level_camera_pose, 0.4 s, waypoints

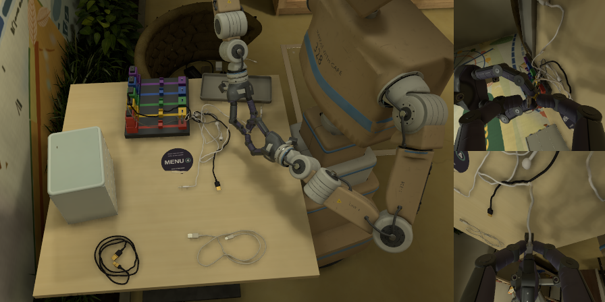R 70 1016 789, 18 81 -56, 76 25 60, 4, tips 0 -10 145, 0 10 146. L 70 1018 788, -64 24 73, -3 94 -35, 18, tips 0 18 130, 0 -17 131. Base. Camera 1124, 1 82 57, 100 -1 0
R518754447518581444576525560004t500500500i500500500 L518755447436524573497594465018t500500500i500500500 B500500500

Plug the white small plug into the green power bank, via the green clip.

R516754449517581444578523558000t500536474i500451456 L522752441436524573499594467018i500499500
